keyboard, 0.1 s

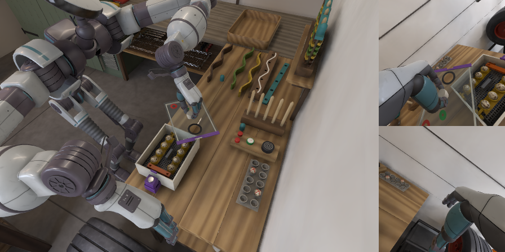R -116 597 170, -1 100 0, 90 1 -44, 119, tips 21 -14 152, 30 130 154, 6 130 155. L -9 693 630, 1 100 0, -74 0 67, 10, tips 22 -37 152, 24 -79 154, 9 -55 78. Base. Camera 880, -1 78 63, 100 2 0

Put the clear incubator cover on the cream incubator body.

L> a12 s15 e4 x10
